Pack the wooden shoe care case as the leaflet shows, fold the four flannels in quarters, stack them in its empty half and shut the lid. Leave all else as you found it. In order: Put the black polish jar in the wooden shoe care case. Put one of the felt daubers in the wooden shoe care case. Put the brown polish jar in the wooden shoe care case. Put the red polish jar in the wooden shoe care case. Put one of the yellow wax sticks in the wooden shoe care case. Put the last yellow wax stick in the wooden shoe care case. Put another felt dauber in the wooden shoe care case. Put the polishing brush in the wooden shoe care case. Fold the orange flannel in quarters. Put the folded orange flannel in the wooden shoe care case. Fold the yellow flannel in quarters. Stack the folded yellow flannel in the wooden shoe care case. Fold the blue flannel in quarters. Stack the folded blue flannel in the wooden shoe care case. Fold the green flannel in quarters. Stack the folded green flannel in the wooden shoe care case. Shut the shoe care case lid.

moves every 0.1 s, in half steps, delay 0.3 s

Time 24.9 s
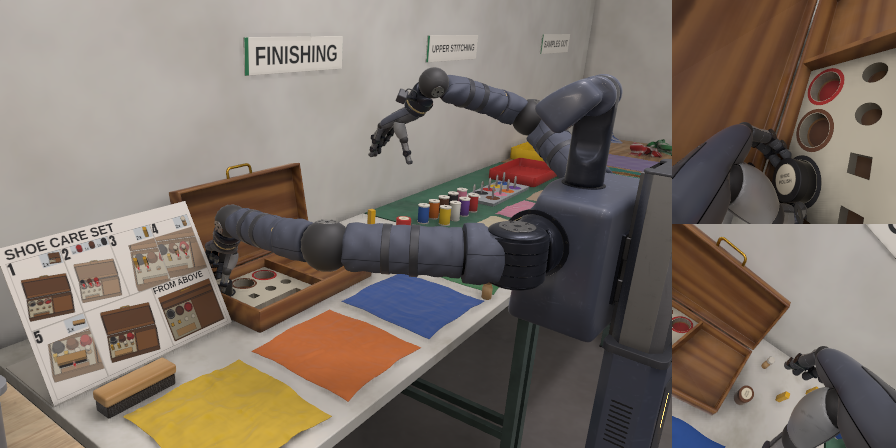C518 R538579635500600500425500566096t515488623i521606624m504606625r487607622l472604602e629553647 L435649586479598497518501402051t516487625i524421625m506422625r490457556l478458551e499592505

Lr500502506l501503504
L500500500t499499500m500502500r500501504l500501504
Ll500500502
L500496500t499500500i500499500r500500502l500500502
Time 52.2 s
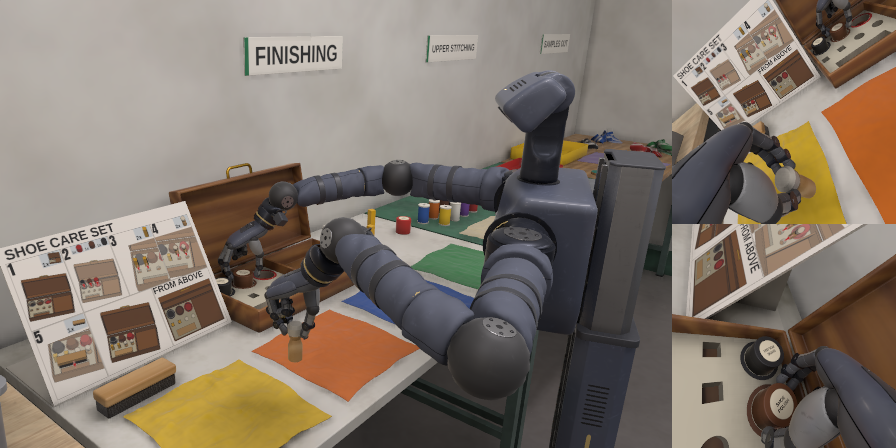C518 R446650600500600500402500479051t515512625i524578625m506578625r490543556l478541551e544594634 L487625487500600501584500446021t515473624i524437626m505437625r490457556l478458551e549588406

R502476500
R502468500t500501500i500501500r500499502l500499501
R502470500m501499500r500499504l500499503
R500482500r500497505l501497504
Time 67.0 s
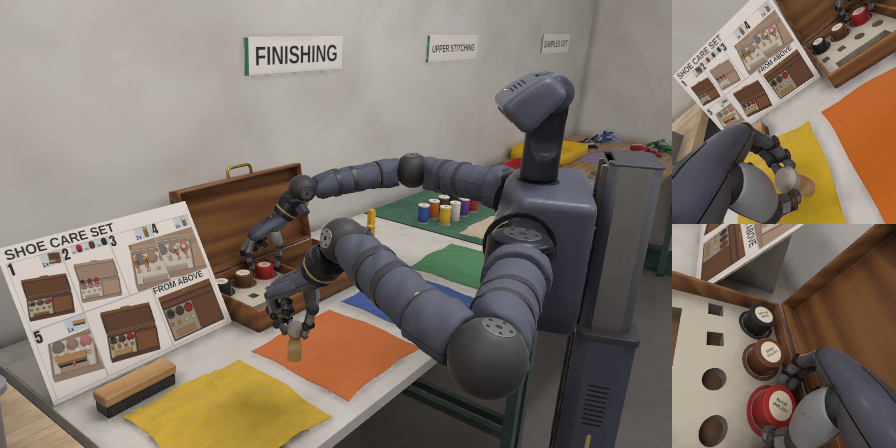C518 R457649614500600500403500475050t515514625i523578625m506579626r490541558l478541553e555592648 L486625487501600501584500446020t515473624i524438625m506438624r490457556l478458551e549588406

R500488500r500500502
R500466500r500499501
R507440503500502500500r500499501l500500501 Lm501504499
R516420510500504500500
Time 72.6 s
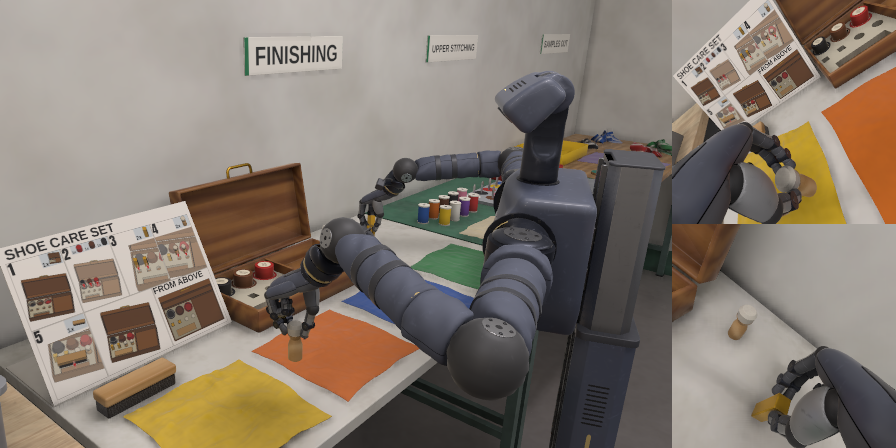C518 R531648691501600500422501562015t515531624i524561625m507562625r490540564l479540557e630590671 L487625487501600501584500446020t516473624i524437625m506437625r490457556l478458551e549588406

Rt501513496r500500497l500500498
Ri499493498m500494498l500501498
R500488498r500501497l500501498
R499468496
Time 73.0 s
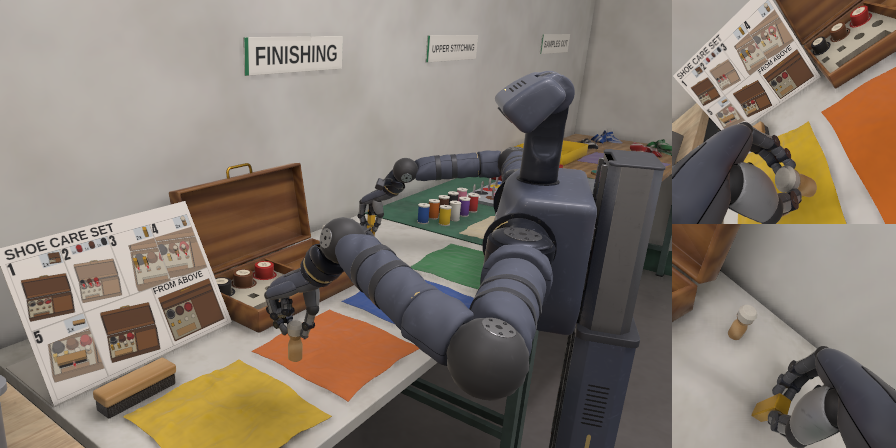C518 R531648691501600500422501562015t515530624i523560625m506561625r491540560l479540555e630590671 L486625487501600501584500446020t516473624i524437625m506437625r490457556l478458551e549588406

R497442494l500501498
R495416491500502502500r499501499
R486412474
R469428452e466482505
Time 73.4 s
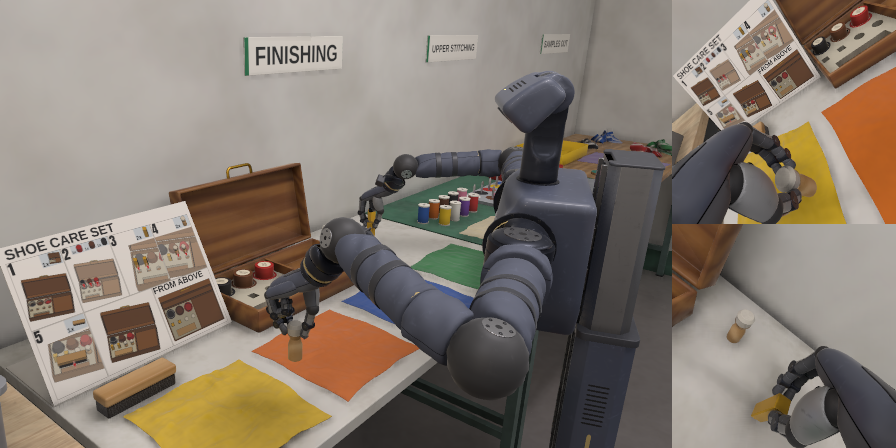C518 R531644691501600500422501562015t515530624i523561625m506561625r491541557l479541553e631590671 L486625487501600501584500446020t516473624i524437625m506437625r490457556l478458551e549588406

R451456432r500501499e449478508 Lt500488497e502494500
R442482422e436478506
R439496418
R439498418
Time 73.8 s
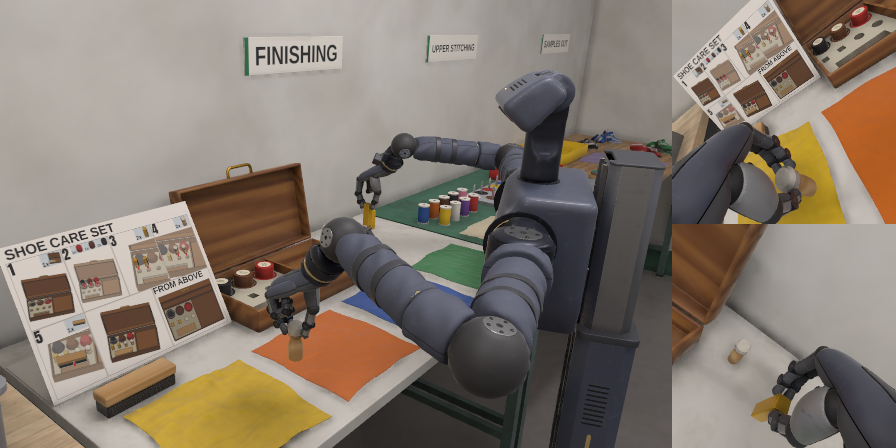C518 R526627683499600500422500563015t515530624i523561625m506561625r490542557l478541551e628588671 L487625487500600501584500446020t516473624i524437625m506437625r490457556l478458551e549588406

R439502416
R441502416
R439502416
R439500416e414478483
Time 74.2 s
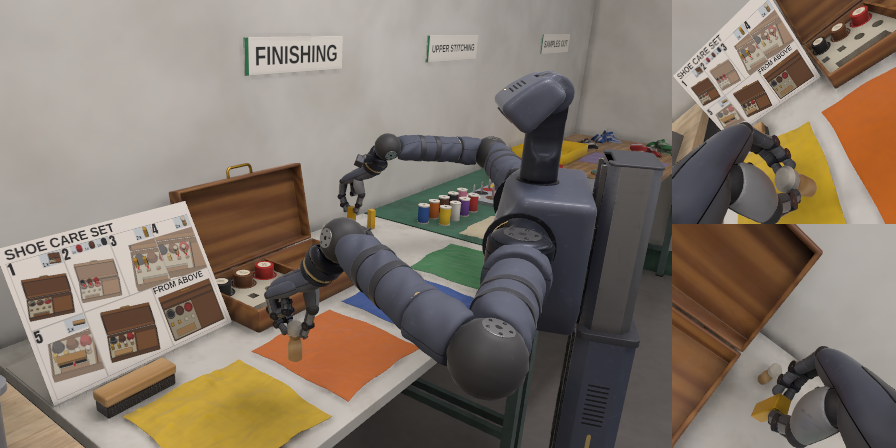C518 R513626666500600500422500563015t515530624i523561625m506561625r490542556l478541551e613583672 L486625487500600501584500446020t515472624i524437625m506437625r490457556l478458551e549588406

R439500416
R439498418
R441502418
R441500418
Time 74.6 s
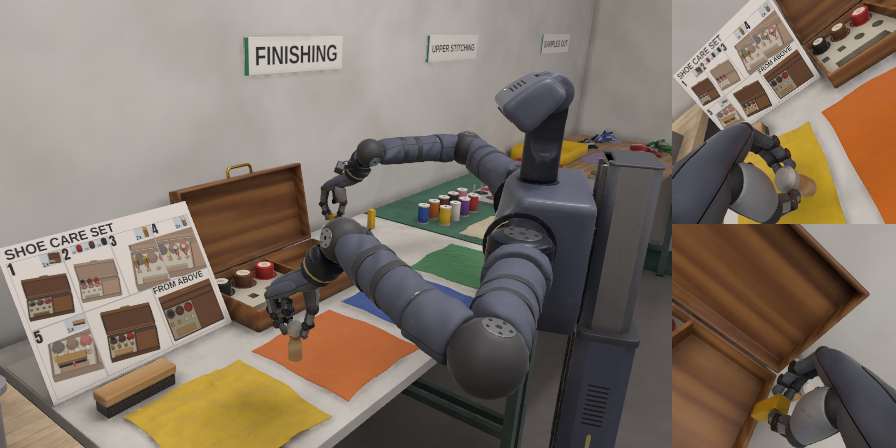C518 R500626648500600500422500563015t515530624i523561625m506561625r490542556l478541551e595580670 L486625487500600501584500446020t515472624i524437625m506437625r490457556l478458551e549588406

R439500416
R439500416
R439500416
R441500418t500513496r500501500
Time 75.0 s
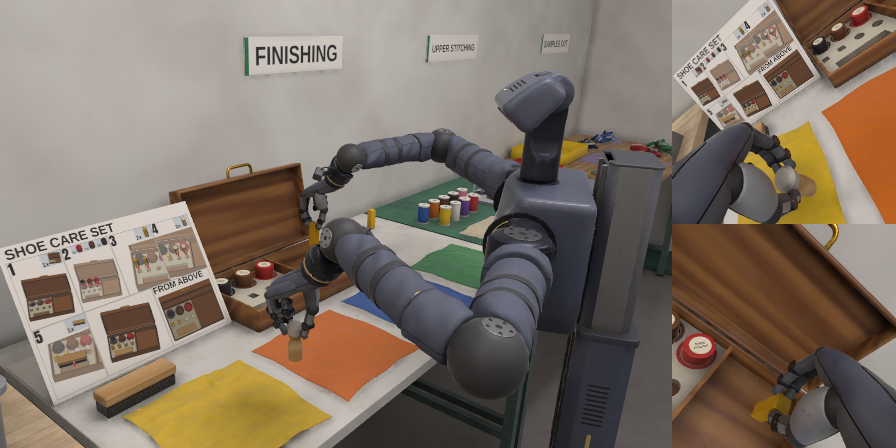C518 R487626631500600500422500563015t515530624i523561625m506561625r490542556l478541551e576577663 L486625487500600501584500446020t515472624i524437625m506437625r490457556l478458551e549588406

R441500418
R441502418
R439500416 Lt502488497
R439500416
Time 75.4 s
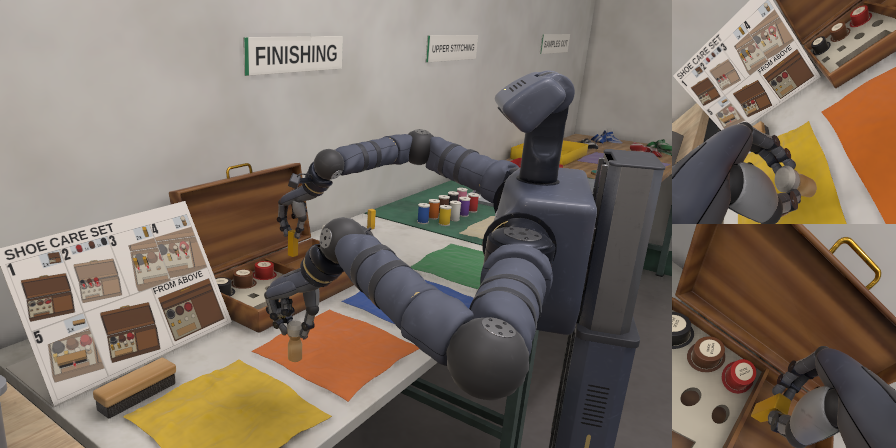C518 R474627613500600500422500563015t515530624i523560625m506561625r490543556l478541551e559576651 L486625487500600501584500446020t515472624i524437625m506437625r490457556l478458551e549588406

R441500418500502502500
R441500418
R441504418
R441510418
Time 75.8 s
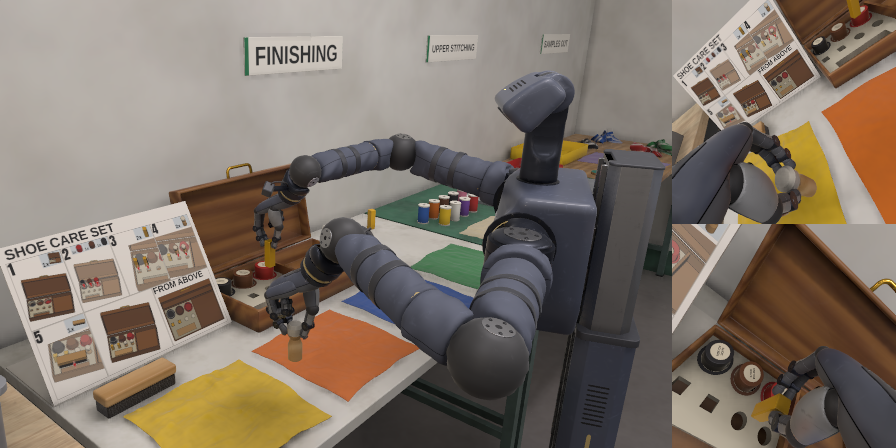C518 R461627595500600500422500563015t515530624i523560625m506561625r490543556l478542551e545576634 L486625487500600501584500446020t515473624i524437625m506437625r490457556l478458551e549588406

R449528433e470534409
R467550456e481548440
R483560480
R491548493
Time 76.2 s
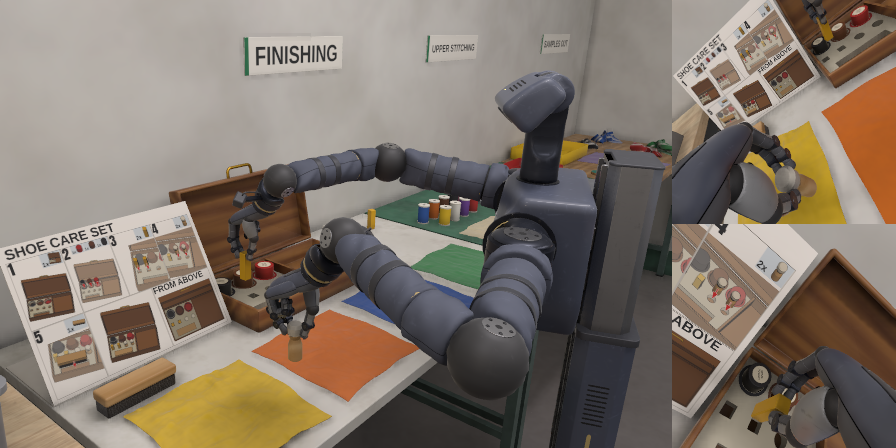C518 R449628578500600500423500564015t515530624i523560625m506561625r490543556l478542551e535578613 L486625487500600501584500446020t515473624i524437625m506437625r490457556l478458551e549588406

R498530498
R500512500
hold
hold
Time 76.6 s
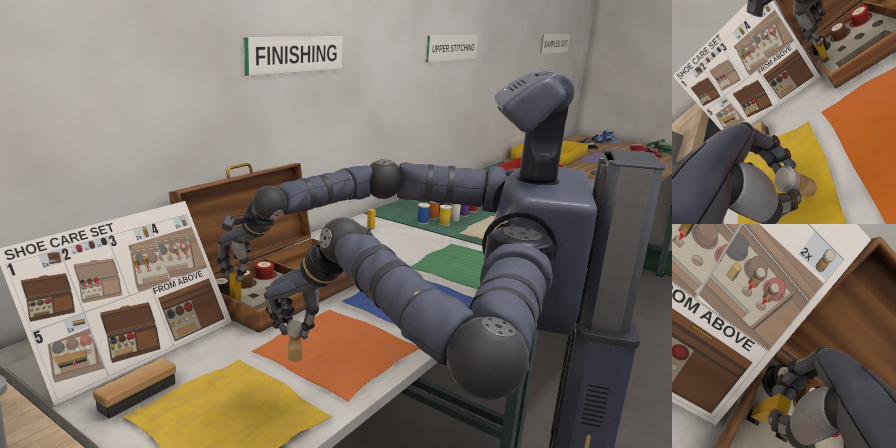C518 R445639573500600500423500564015t515530624i523560625m506561625r490543556l478542551e532586603 L486625487501600501584500446020t515473624i524437625m506437625r490457556l478458551e549588406

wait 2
R502500498
R504500497
R504502499
R502502502
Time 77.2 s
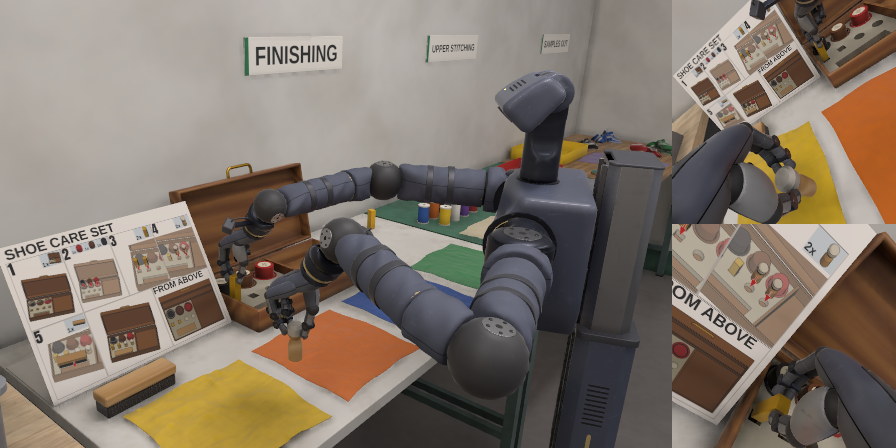C518 R445640573499600500423499564015t515530624i523560625m506561625r490543556l478542551e532587603 L486625487501600501584500446020t515473624i524437625m506437625r490457556l478458551e549588406

R500504500500500498500
R500506500
R500506500
R500506500
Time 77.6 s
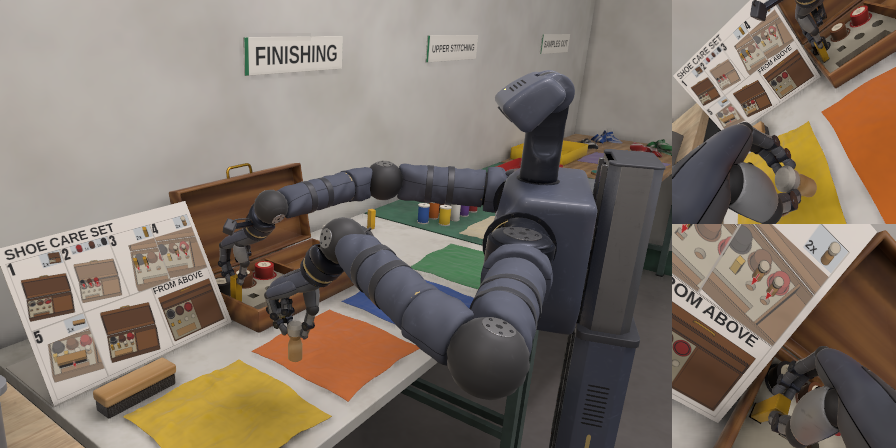C518 R446641573499600500423499564015t515530624i523560625m506561625r490543556l478542551e532587604 L486625487501600501584500446020t515473624i524437625m506437625r490457556l478458551e549588406

R500506500
R502506500
R502506500t501513496i500494498m499493496
R500506500
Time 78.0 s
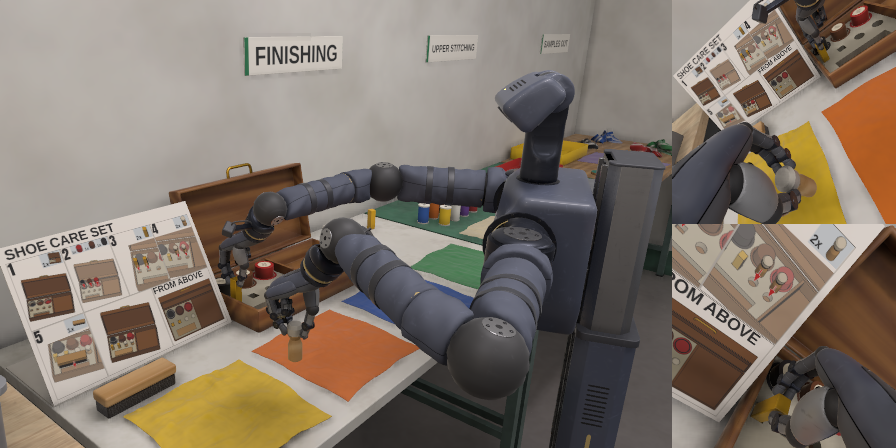C518 R445642573500600500423500564015t515530624i523560625m506561625r490543556l478542551e532588603 L486625487501600501584500446020t515473624i524437625m506437625r490457556l478458551e549588406

R500508500
R500508500
R502506500
R502506500
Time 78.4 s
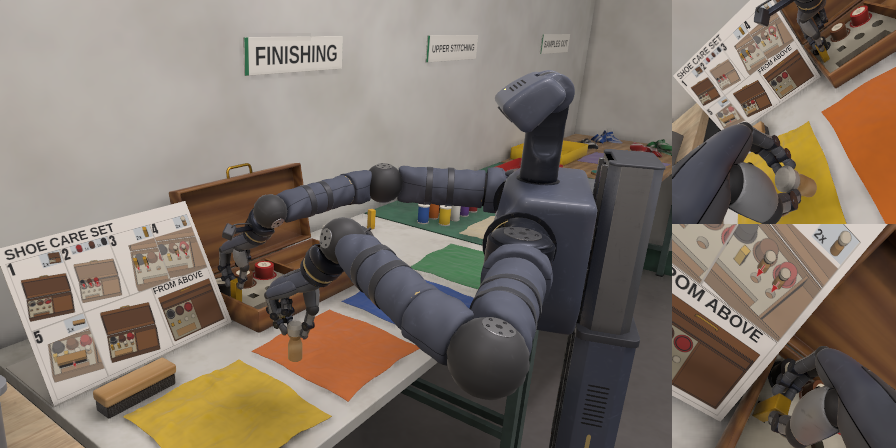C518 R445643573500600500423500564015t515530624i524560625m506561624r490543556l478542551e532589603 L486625487501600501584500446020t515473624i524437625m506437625r490457556l478458551e549588406

R500506502
R500506502
R500504500t502514496m500494498e502510502
Re500510500
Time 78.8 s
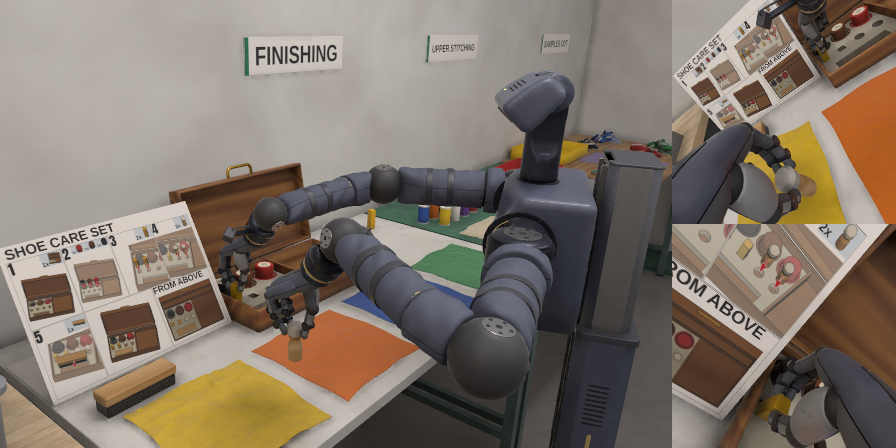C518 R446645573500600500423500564015t515530624i524560625m505561624r490543556l478542551e532590603 L486625487501600501584500446020t515473624i524437625m506437625r490457556l478458551e549588406

hold
R500500500
hold
Rt501507498i499497499m500497498
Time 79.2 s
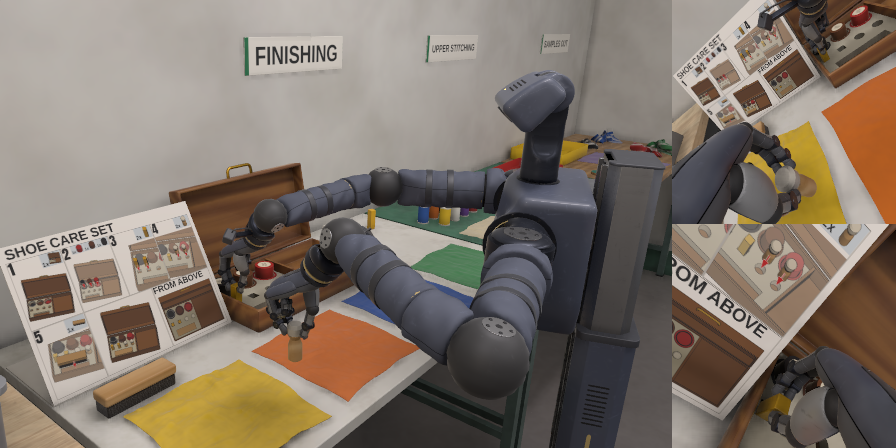C518 R446646573500600500423500564015t515530624i524560625m506561625r490543556l478542551e532591603 L486625487501600501584500446020t515473624i524437625m506437625r490457556l478458551e549588406

Rt499500500i500499500m500499500
Rt500498500i500501500m500502500
Rt500497500i500503500m500503500
Rt500497500i500504500m500504500
Rt500495500i500508500m500507500r500499502l500499501
Rt500497500r500500504l500499504
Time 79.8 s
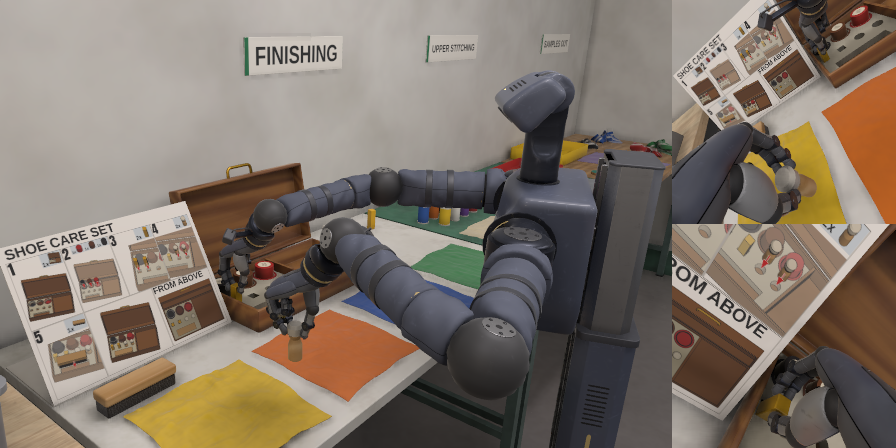C518 R445646573500600500423500564018t515528624i524561625m506562625r490543556l478542551e532591603 L486625487501600501584500446020t515473624i524437625m506437625r490457556l478458551e549588406

Rt500498500r500499504l500499503
Rl501499505
Ri499501500m500501500r500497504l501499504
Rr500498504l501499504
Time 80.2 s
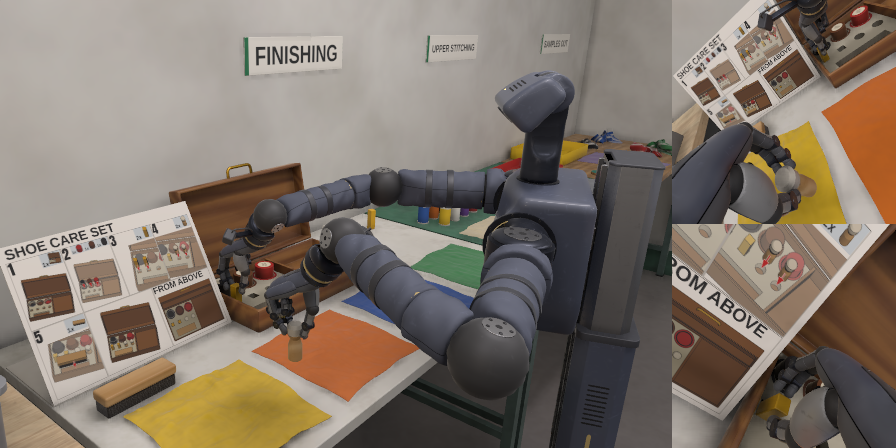C518 R445646573500600500423500564029t515524624i524568625m506569625r490542558l478541553e532591603 L486625487501600501584500446020t515473624i524437625m506437625r490457556l478458551e549588406

Rr500499504l500500502
Rl500500501
Rr500500502l500500501
hold
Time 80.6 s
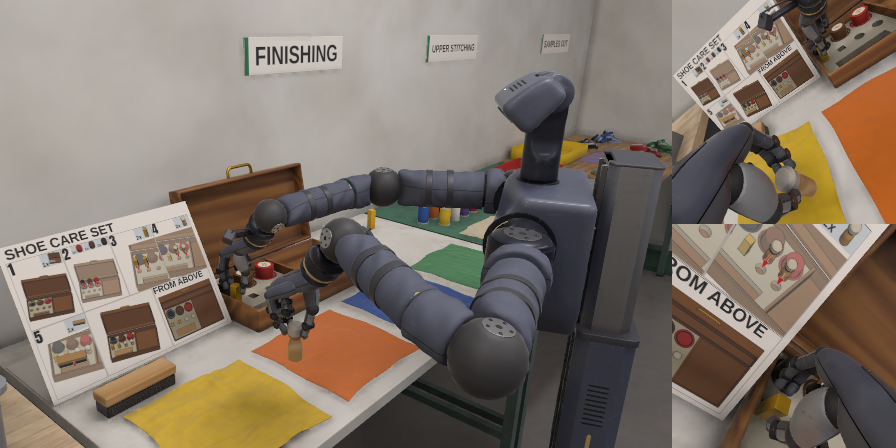C518 R445646573500600500423500564032t514524624i524570625m506570625r490540563l479539558e532591603 L486625487501600501584500446020t515473624i524437625m506437625r490457556l478458551e549588406

R502488500t501494500i500505500m500505500
R502468502
R507444507
R515424518
R530432540500502500500
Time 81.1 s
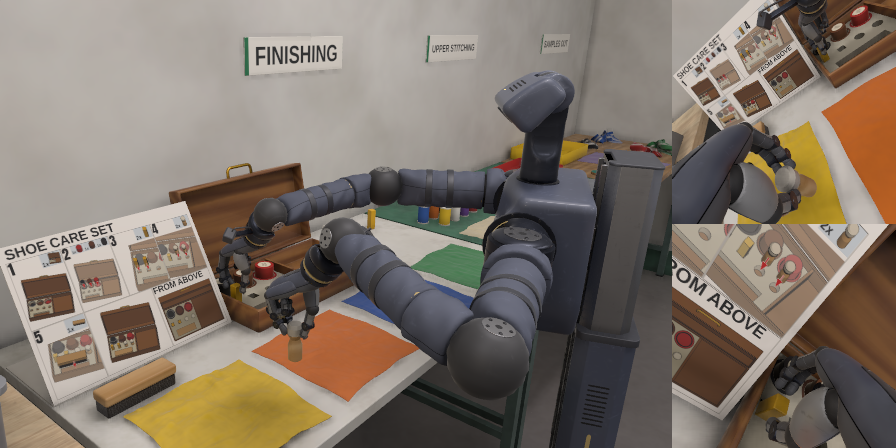C518 R446644573500600500423500564037t515521624i523573625m506573625r490540566l479539560e532591603 L486625487501600501584500446020t515473624i524437625m506437625r490457556l478458551e549588406

R548460564
R558486578500502500500
R561496584500504500500
R563500584
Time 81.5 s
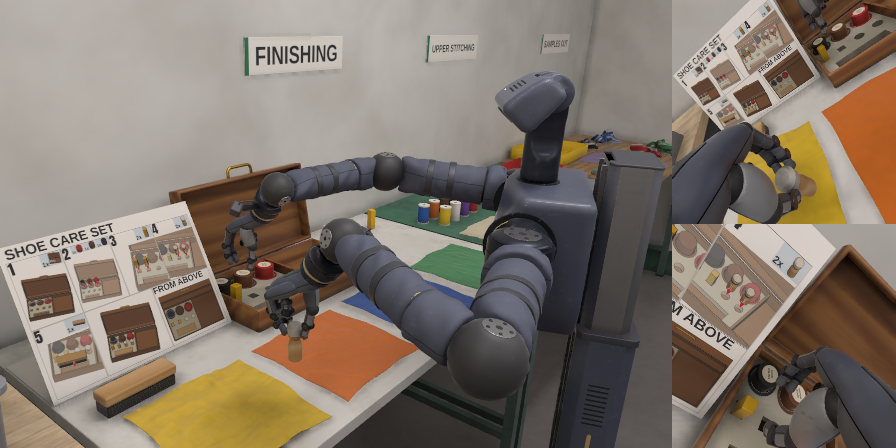C518 R450631578500600500423500564042t515518624i523575625m506575625r490540566l479539560e533583610 L486625487501600501584500446020t515473624i524437625m506437625r490457556l478458551e549588406

R563498582500502498500
R563498582500502498500
R563498582500504500500
R561498582e566508575
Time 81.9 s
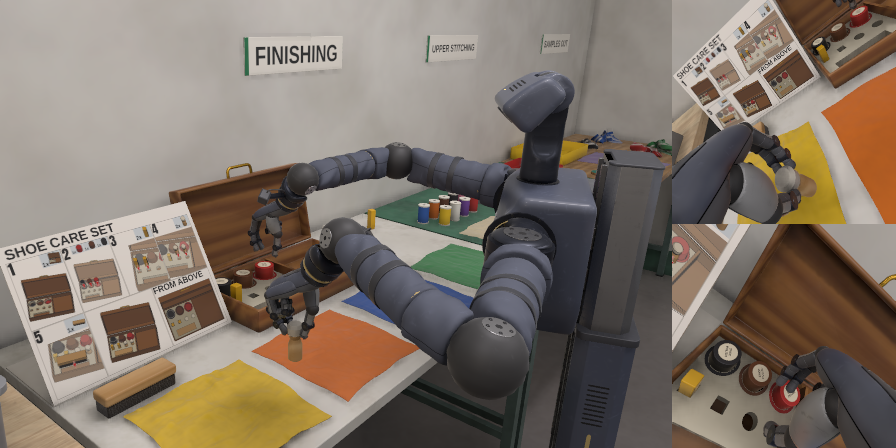C518 R463630596499600500425499566042t515518624i523575625m506575625r490540566l479539560e542581631 L486625487501600501584500446020t515473624i524437625m506437625r490457556l478458551e549588406

R561498582500502498500
R563500582500502498500
R563500582500504498500
R561498582
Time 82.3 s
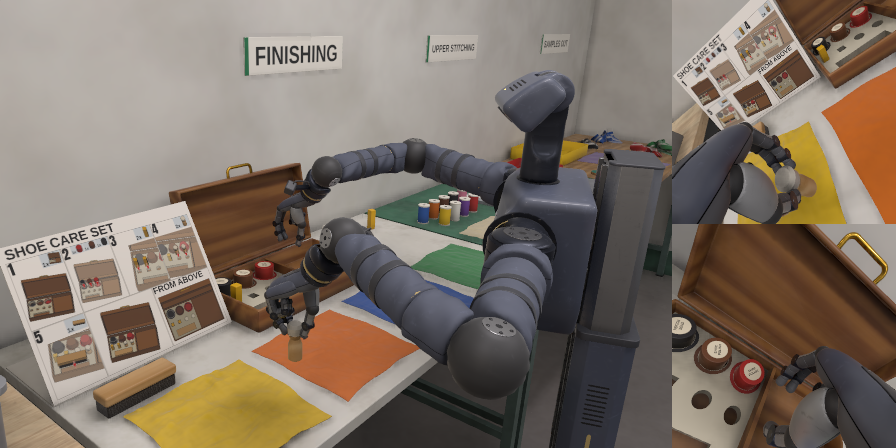C518 R477629613499600500426499567042t515518624i523575625m506575625r490540566l479539560e555582648 L486625487501600501584500446020t515473624i524437625m506437625r490457556l478458551e549588406

R561498582500502500500
R563498582500504500500
R563498582
R561496582
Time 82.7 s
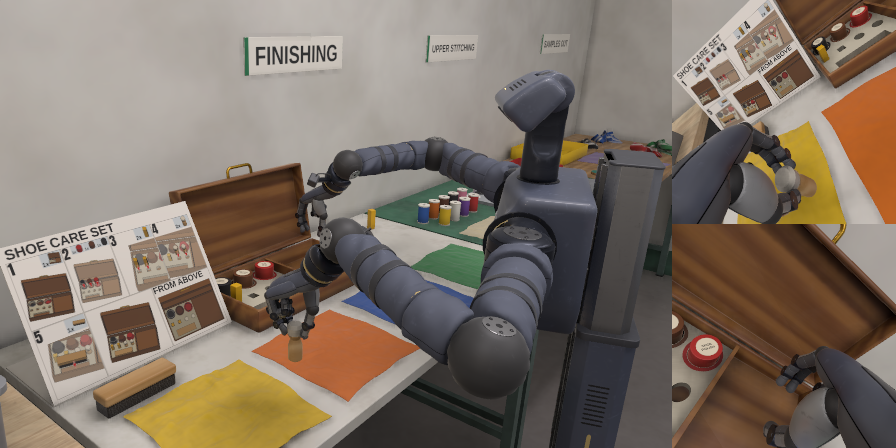C518 R490629631500600500427500569042t515518624i523575625m506575625r490540566l479539560e571583661 L486625487501600501584500446020t515473624i524437625m506437625r490457556l478458551e549588406

R561498582500502500500
R559498582500504500500
R555498585
R550500590500504498500
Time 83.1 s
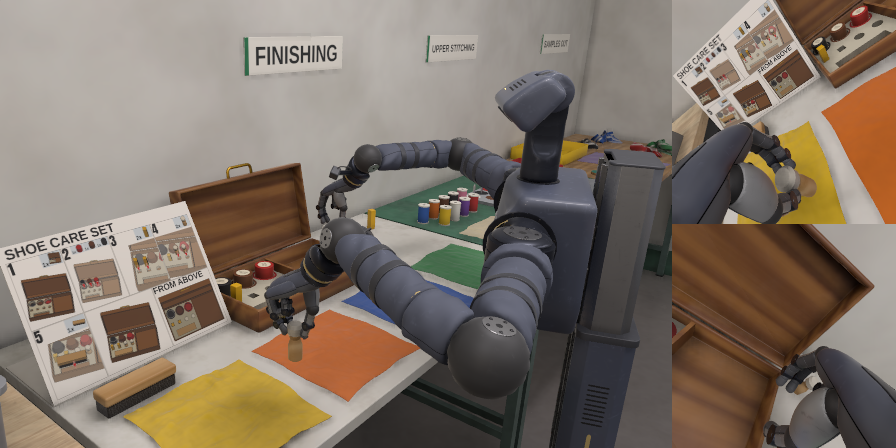C518 R503629648499600500428500570042t515518624i523575625m506575625r490540566l479539560e590584669 L486625487501600501584500446020t515473624i524437625m506437625r490457556l478458551e549588406

R542502593
R537502596500504500500
R533500596500506500500
R531500597502506500500
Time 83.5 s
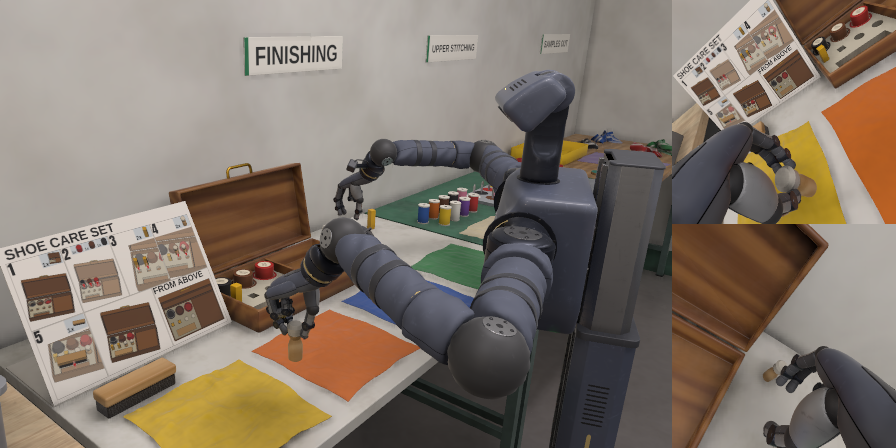C518 R515629667500600500430500572042t515518624i523575625m506575625r490540566l479539560e608586672 L487625487501600501584500446020t515473624i524437625m506437625r490457556l478458551e549588406

R531502597502504500500 Lt503488497i498508498m500505498
R531502598500504500500
R531502598500506500500
R529502597
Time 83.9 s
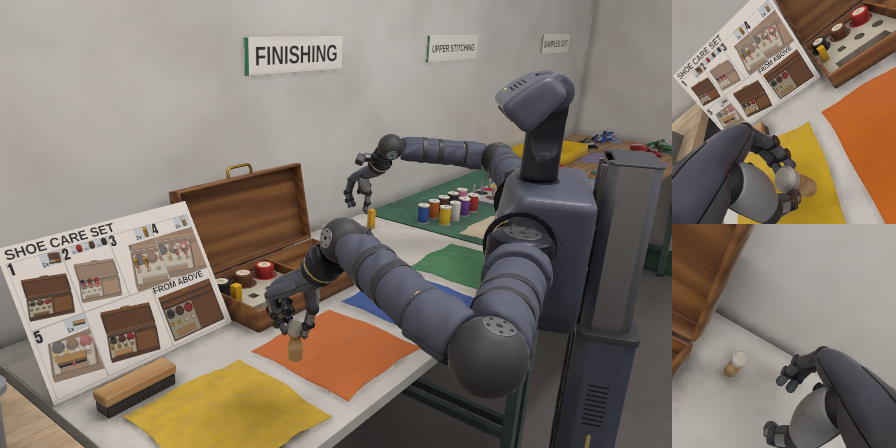C518 R521629687500600500433500574042t515518624i523575625m506575625r490540566l479539560e618587673 L487625487501600501584500446020t515473624i524437625m506437625r490457556l478458551e549588406

R529502597502504502500
R529504597502506502500
R531510596500506500500
R525522585500504500500 Lt500487497
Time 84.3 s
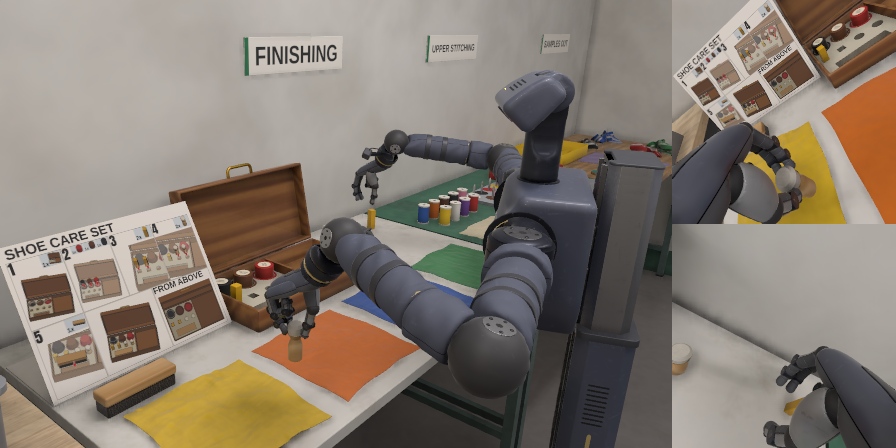C518 R528629708500600500435500576042t515518624i523575625m506575625r490540566l479539560e622588672 L487625487500600501584500446020t517473624i524437626m506437625r490457556l478458551e549588406

R516540564
R508550539e490500501 Le500502500
R503544520
R501526510
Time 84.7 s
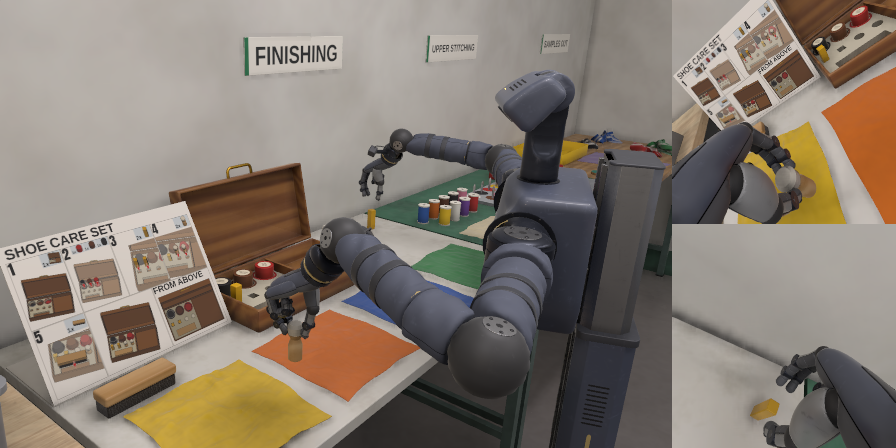C518 R534633727500600499438500578042t515518624i523575625m506575625r490540566l479539560e621589672 L487625487500600501584500446020t516473624i524437626m506437625r490457556l478458551e549588406

hold
R500502500
hold
R500500500
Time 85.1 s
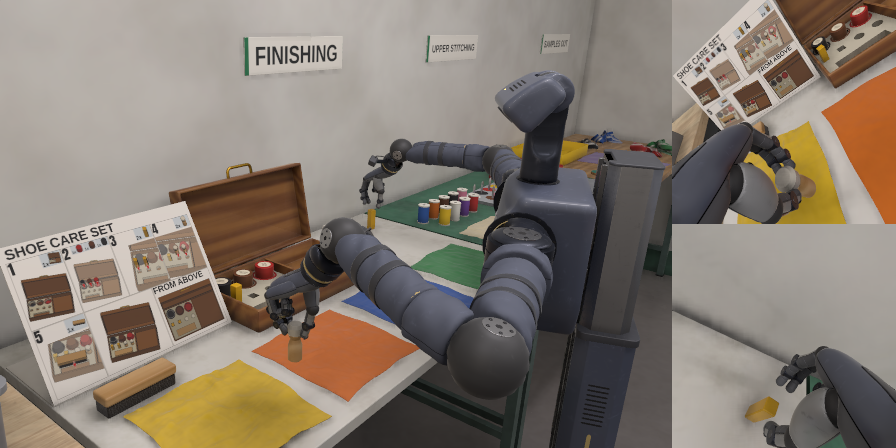C518 R534641732500600500438500578042t515518624i523575625m506575625r490540566l479539560e620589672 L487625487501600501584500446020t516473624i524437626m506437625r490457556l478458551e549588406

R500508500t500501500
R498520500t500506500i500497500m500498500r500500499l500500499
R498530502t500503500r499500500l501500500
R498532502t500503500i500498500
R498526500t500507499i500496499m500496499r500501498l500500498
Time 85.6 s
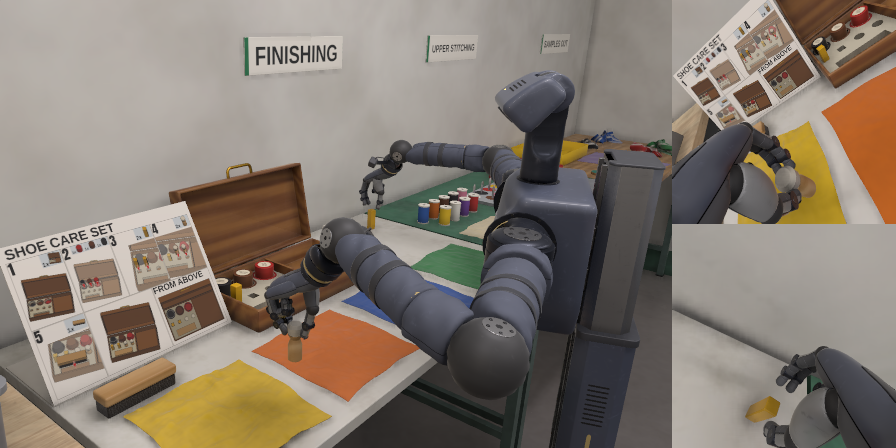C518 R534642732500600500438500578042t515518624i523575625m506575625r490540566l479539560e619589672 L487625487501600501584500446020t516473624i524437626m506437625r490457556l478458551e549588406

Rt499500500i500499500m501500500r501500500l499500500
Rt500505500i500497500m500498500r500500499l500500499
R500500500t500498501i500500501m500499501r500500501l501500501
Rt500503500i500499500m500498500l501500500
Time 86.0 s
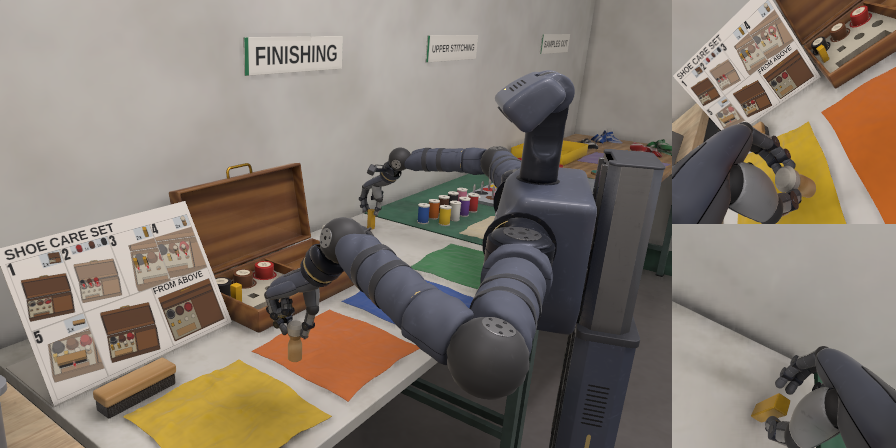C518 R534648732500600500438500578032t515525624i523571625m506572624r490540565l479539559e618590673 L487625487501600501584500446020t516473624i524437626m506437625r490457556l478458551e549588406

Rt500503500i500495500m500496500r500500501l500500501
Rt500504500m500495500
Rt500503500i500495500
Rt500503500i500495500m500496500
Rt500503500i500495500m500496500 Lt500488497m500504499
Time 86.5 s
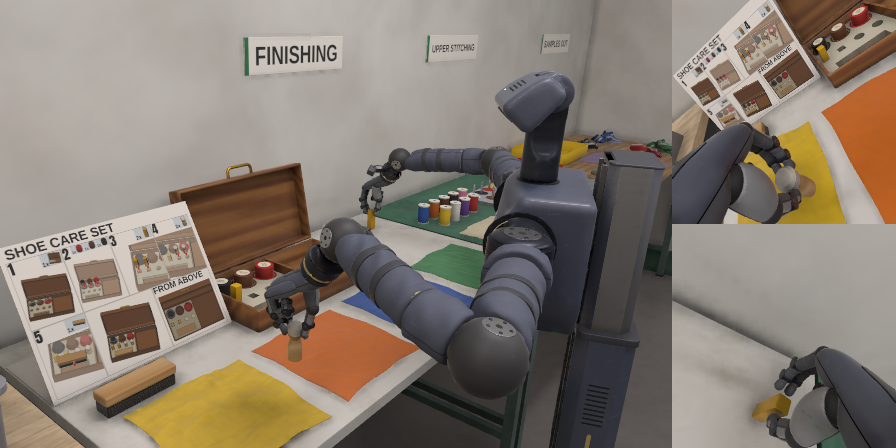C518 R534648732500600500438500578026t515527624i523568625m506569625r490540566l479539559e618590673 L487625487501600501584500446020t516473624i524437626m506437625r490457556l478458551e549588406

Rt500503500i500495500m500496500
Rt500499500i500499500m500496500
Rm500495500
Rt500506499i500497499m500499499
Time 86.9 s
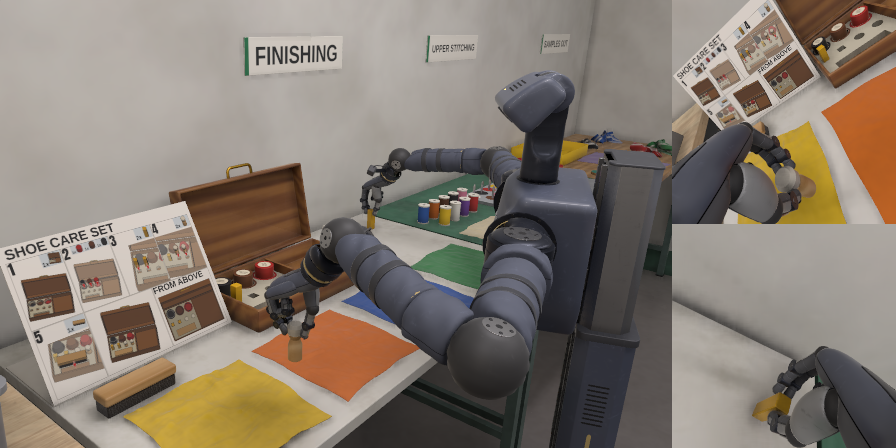C518 R534648732500600500438500578018t515530624i524562626m506564625r490540566l478539560e618590673 L487625487501600501584500446020t515473624i524437626m506437625r490457556l478458551e549588406

Rt501513497i499494498m500498498r500500497l501500498
Rt501517495i499492497m500496497
Rr500500497l501500497
Ri499492498m500494498r500500497l501500497
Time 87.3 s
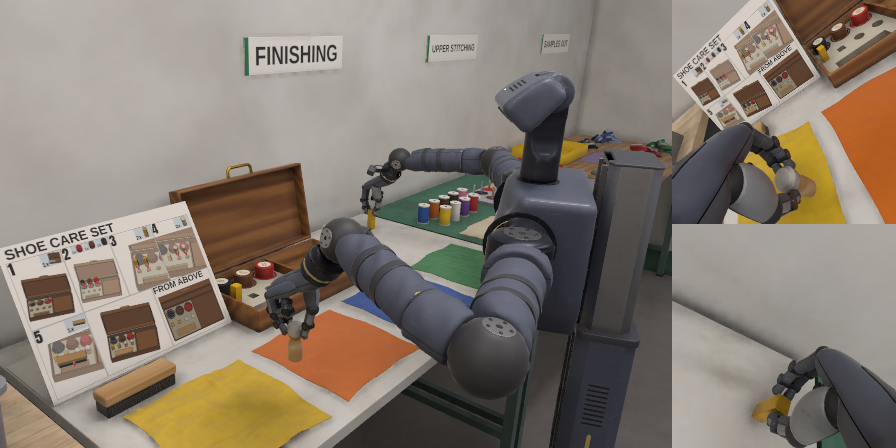C518 R534648732500600500438500578017t515529624i524561626m506562625r490540566l478539560e618590673 L487625487501600501584500446021t515473624i524437626m506437625r490457556l478458551e549588406

Rt502513496r500500497
Rr500500497l500500498
Ri498491497r500500497l500500498
hold
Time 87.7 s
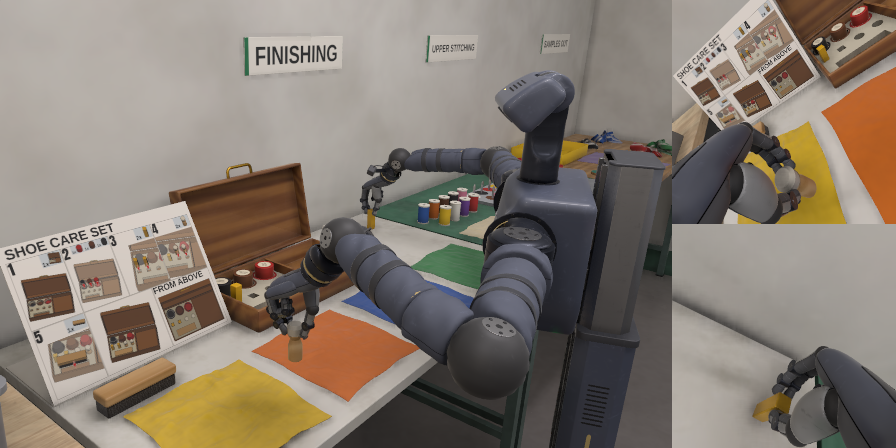C518 R534648732500600500438500578015t515532624i524561626m507562625r490540562l479539556e618590673 L487625487501600501584500446021t515473624i524437626m506437625r490457556l478458551e549588406

R502488498r500501498l500501498
R501468496
R501442494
R500418490500500498500t502514496r499501498l500501499
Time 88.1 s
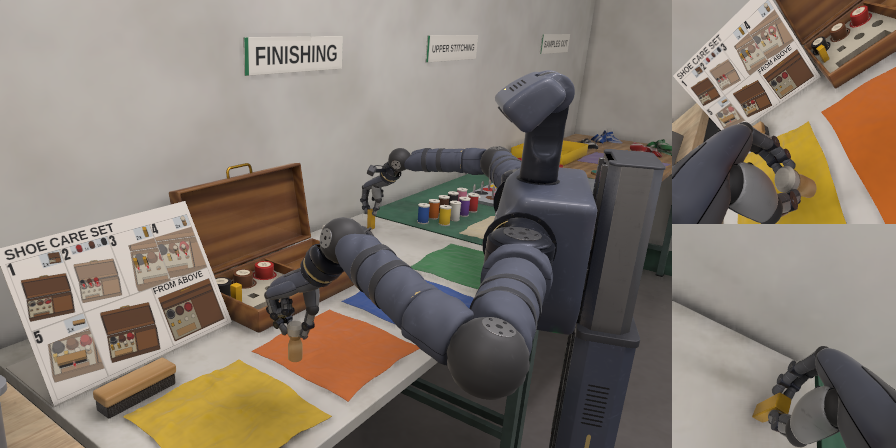C518 R534648732500600500438500578015t515531624i524561626m507562625r490540559l479539554e618590673 L486625487501600501584500446021t515473624i524437626m506437625r490457556l478458551e549588406

R498414472
R490426447500498500500
R483450428r500502499l500501499
R477476414500496500500
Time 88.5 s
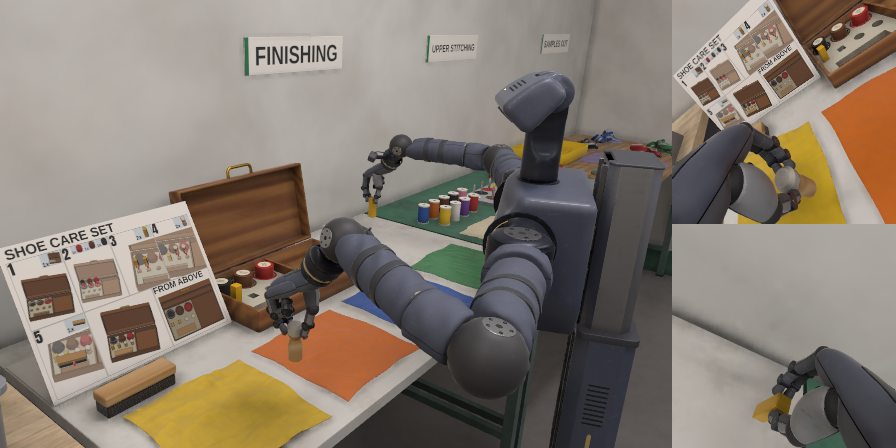C518 R534634730500600500438500578015t515531624i523561625m507562625r490541557l478541552e620589672 L487625487501600501584500446021t515473624i524437626m506437625r490457556l478458551e549588406

R474494407500494498500
R473500403
R473500403500496500500
R474500405500494500500
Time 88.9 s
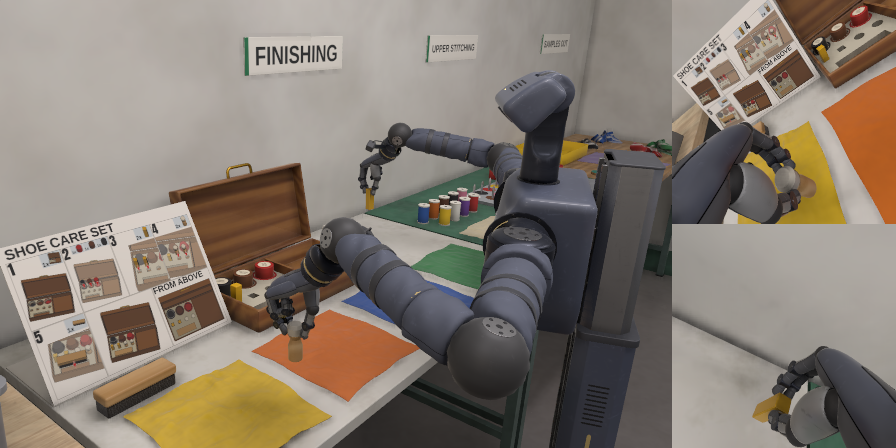C518 R530626714500600500436500577015t515531624i523561625m507562625r490543556l478542551e622587672 L487625487501600501584500446021t515473624i524437626m506437625r490457556l478458551e549588406

R474500405498494500500
R474500405498496500500e478490501 Le498500500
R474500405498496498500
R474498405500496500500 Lt502488497i499507498m500505498
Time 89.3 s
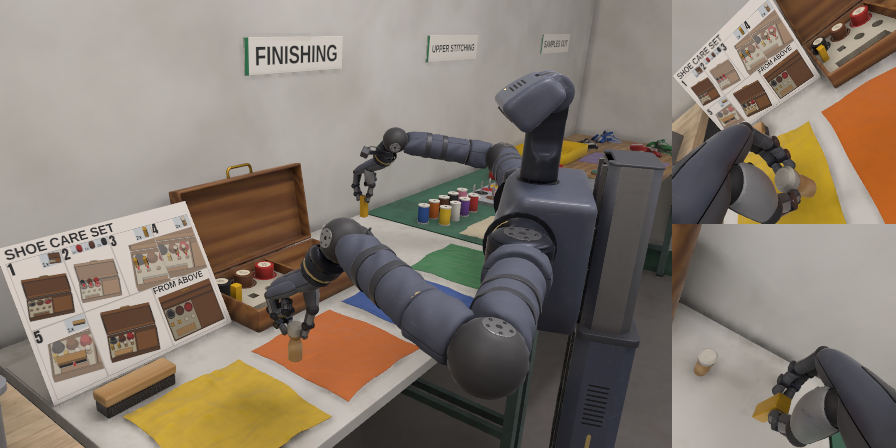C518 R524626693500600501433499575015t515531624i523561625m507562625r490543556l478542551e622587672 L487625487501600501584500446021t515473624i524437626m506437625r490457556l478458551e549588406

R468500406500494500500
R462500409
R454502412498496498500
R447502417
